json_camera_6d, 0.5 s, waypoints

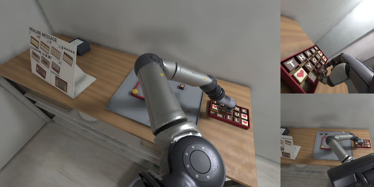R 412 80 648, 21 67 71, 90 15 -41, 14, tips 12 21 105, 13 57 105, 6 37 57, -9 35 51. Base. Head -46 52. Camera 1428, 0 -62 -78
{"arm": {"position": [0.412, 0.080, 0.648], "rotation": [0.380, -0.726, 0.573, 0.901, 0.150, -0.407], "gripper": 0.014, "thumb": [0.012, 0.021, 0.105], "index": [0.013, 0.057, 0.105], "middle": [0.006, 0.037, 0.057], "ring": [-0.009, 0.035, 0.051]}, "base": [0.000, 0.000, 0.000], "head": [-0.801, 0.900]}

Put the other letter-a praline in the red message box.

{"arm": {"position": [0.416, 0.086, 0.652], "rotation": [0.390, -0.723, 0.570, 0.896, 0.157, -0.414], "gripper": 0.000, "thumb": [0.013, 0.026, 0.104], "index": [0.013, 0.052, 0.104], "middle": [0.006, 0.037, 0.057], "ring": [-0.009, 0.035, 0.051]}, "base": [0.000, 0.000, 0.000], "head": [-0.800, 0.900]}
